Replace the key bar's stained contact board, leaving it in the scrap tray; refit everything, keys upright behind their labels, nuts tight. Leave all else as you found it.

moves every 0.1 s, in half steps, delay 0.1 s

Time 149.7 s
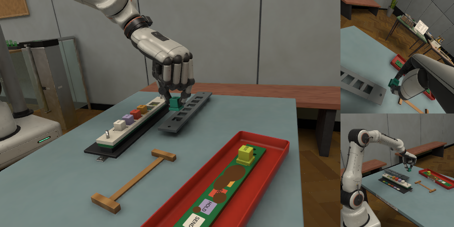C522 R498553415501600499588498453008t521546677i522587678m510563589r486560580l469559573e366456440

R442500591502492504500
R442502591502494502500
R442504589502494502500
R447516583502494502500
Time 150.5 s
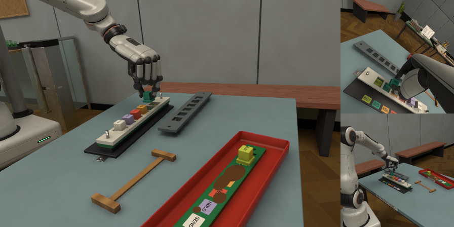C522 R477561449501600499592499460008t521546677i522587678m510563589r486560580l469559573e351452446

R498512502
hold
R498500498
hold
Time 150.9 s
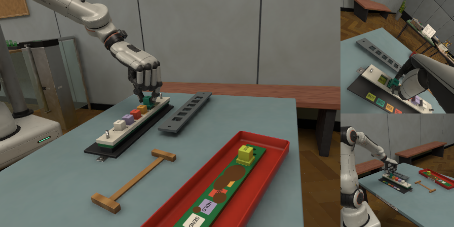C522 R477563449500600499592500460008t521546677i522587678m510563589r486560580l469559573e352452446

hold
hold
R498502500
R498506500
R498508498500502500500
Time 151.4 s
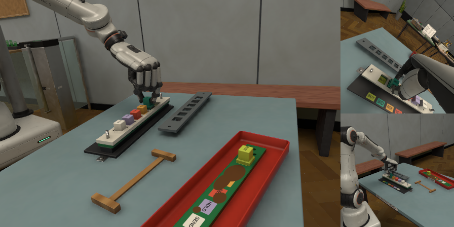C522 R477564449500600500592500460008t521546677i522587678m510563589r486560580l469559573e353452446

R498508498
R498510500
R498510500
R498510498
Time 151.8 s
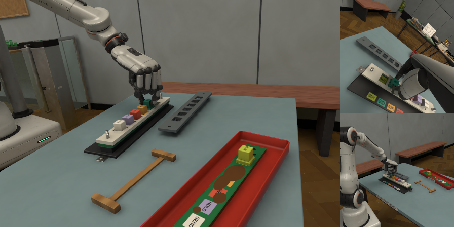C522 R477567449500600500591500459008t521546677i522587678m510563589r486560580l469559573e354453446

hold
hold
hold
Rt500509498i501492498m500501500r500501499
R498500500500498500500t500503499i500497499
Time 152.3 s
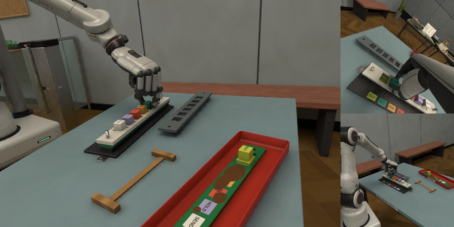C522 R477567449500600500591500459008t521546677i522587678m510563589r486560580l469559573e354453446

Rt500499500i500501500m500499500r500499500
R498498498500502500500i500501500m500499500r500499500
Rt500498500i500501500
R498496500500498498500t500497500i500502500
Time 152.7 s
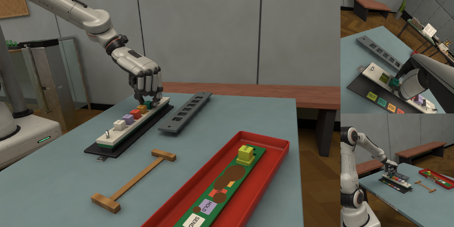C522 R477567449500600500591500459010t521544677i522589678m510563589r486559580l469559573e355453446

R498482500t500494500i500505500m500500502r500500501l500499501
R500464496t500492500i499508500m500500503r500500505l501497504
R509446487500502500500t500494500i499506500m499499509r500499505l501496506
R518440471i500503500m499499508r500498510l501498507
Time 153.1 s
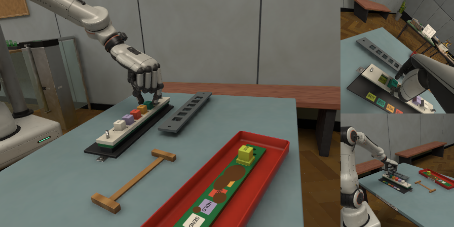C522 R478560448501600499592499460022t521536677i521597678m509562593r486559584l469556576e352452445

R537452446500504502500m500499507
R557474423500506502500r500499506l501500503
R566490412500508500500m500500503r500500503l501500502
R566496410500508498500m500500503r500500503l500500502
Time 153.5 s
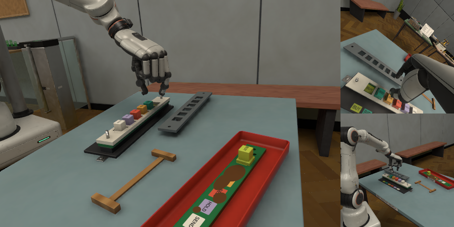C522 R489553433499600500590501456022t521536677i522598678m509561599r486557592l470556581e360454444

R564498410500508498500m499500503l500500503
R564498410498508498500m500500503
R566498410498510498500m500500503
R566498410498510496500m500501503
